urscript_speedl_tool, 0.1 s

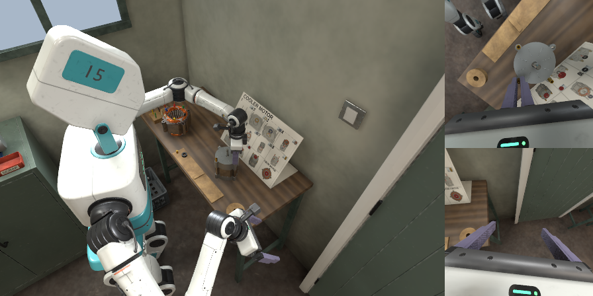R 144 870 390, 58 79 19, 32 0 -95, 128. L 60 962 810, 0 100 0, 3 0 100, 9. Camera 1891, 0 73 68, 100 0 0

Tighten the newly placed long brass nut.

speedl(in_tool([0.000, 0.000, 0.000, 0.00, 0.00, 0.00]), a=5) # right
rq_move(0) # right
speedl(in_tool([0.000, 0.000, 0.000, 0.00, 0.00, 0.16]), a=5) # left
rq_move(207) # left
